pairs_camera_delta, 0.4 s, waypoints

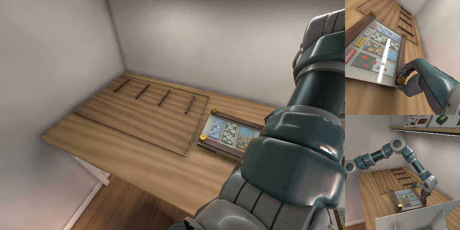R 459 63 621, -1 70 71, -73 -49 47, 14, tips 8 33 123, 24 60 124, 4 63 125, -10 42 56, -22 42 51. Base. Head -38 46. Camera 557, 0 -69 -72

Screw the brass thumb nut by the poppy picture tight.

position x=-1 y=-2 z=+1 rotation rx=+0.2 ry=+16.1 rz=+16.3 grip=-13 thumb thumb_x=+14 thumb_y=+34 thumb_z=-15 index index_x=-3 index_y=-14 index_z=-6 middle middle_x=+1 middle_y=-17 middle_z=-8 ring ring_x=+0 ring_y=+0 ring_z=+0 little little_x=+0 little_y=+0 little_z=+0 | base forward=+0 left=+0 turn_left=+0.0
